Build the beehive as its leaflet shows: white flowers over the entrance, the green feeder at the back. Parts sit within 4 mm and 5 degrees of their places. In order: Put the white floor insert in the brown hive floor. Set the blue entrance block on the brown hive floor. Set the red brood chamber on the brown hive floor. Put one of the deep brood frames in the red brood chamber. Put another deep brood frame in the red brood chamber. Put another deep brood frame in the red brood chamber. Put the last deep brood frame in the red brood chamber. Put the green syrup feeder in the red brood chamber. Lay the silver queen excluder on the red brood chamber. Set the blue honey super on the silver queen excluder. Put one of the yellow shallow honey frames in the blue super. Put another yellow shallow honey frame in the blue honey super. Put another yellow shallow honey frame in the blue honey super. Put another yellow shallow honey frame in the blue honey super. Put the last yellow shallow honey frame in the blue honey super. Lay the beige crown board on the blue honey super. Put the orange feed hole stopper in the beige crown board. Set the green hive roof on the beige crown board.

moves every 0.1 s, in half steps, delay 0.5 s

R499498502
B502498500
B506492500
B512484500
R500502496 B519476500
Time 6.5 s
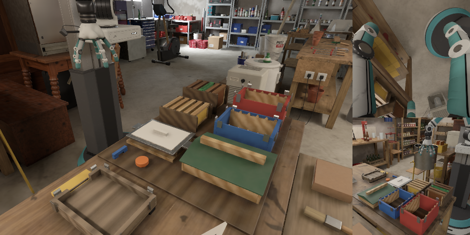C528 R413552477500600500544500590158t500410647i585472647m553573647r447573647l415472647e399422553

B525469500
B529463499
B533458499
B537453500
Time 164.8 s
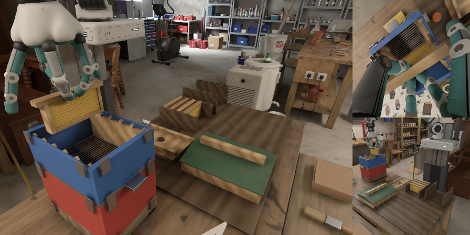C528 R450535344507600507585498447018t500482645i589471645m510513646r490513646l411471645e427430431

R500548504
R498546503
R498538503
R498526503
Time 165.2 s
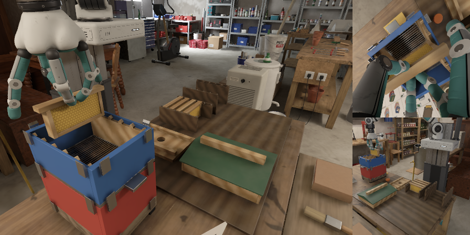C528 R450539345505600508585500448018t500482645i589471645m510513646r490513646l411471645e427431430

R501520503
R501514503
R499512502
R498510503
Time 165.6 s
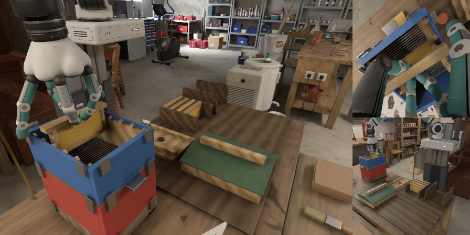C528 R450550345504600508585501448018t500482645i589471645m510513646r490513646l411471645e428435426

R498506503
hold
hold
hold
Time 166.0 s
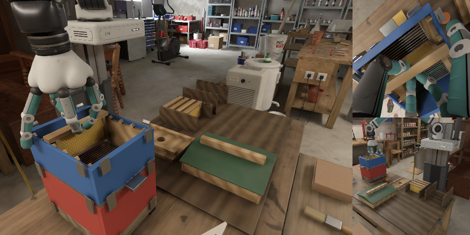C528 R450554345504600508585501448018t500482645i589471645m510513646r490513646l411471645e429438425

Rt500506498m501496499r499496499
Rt500501500m500499500r500499500
Rt500499500m500501500r500501500
Rm501501500r499501500
Rt500499499
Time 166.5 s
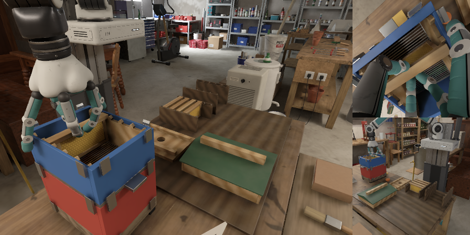C528 R450556345504600508585501448018t500482645i589471645m510513646r490513646l411471645e429439424

Rm502501500r498501500
Rt500495500i502500499m504504500r496504500l498500499
Rt500493501i512496493m505506500r496506500l488496493
Ri515495491l487496492
Rt500497501i516495490r498504500l487496492
R501488503t500500501i513496490m501502500l488496491
R501470503i509497492l490497492
R503452509t500501500i506498495l491497493
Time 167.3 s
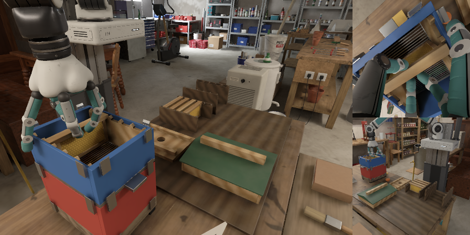C528 R450556345504600508585501448026t500477645i590471645m512516646r488516646l410471645e429439424

R511440524i504499497
R527450546t500504500i502499498m498497500r501498500
R545478574t500501500m499499500r500499500
R556498591t500505498i498501501m497496498r502497498l502501502
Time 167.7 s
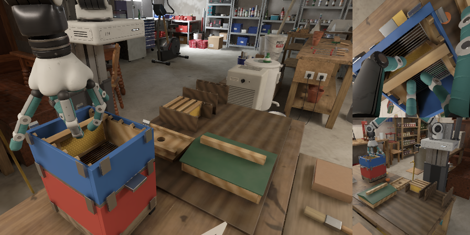C528 R450554345504600508585501448036t500473647i607465634m515520647r485521646l395466635e429438424

R558504595t500502500i502500498m499498500r501499500l500500499
R557506592t500501500m499499500l500500499
R556506593t500504499i503499497m498497499r502497499l502501502
R556506593t500501501i504498496m499500501r500499501l499500499
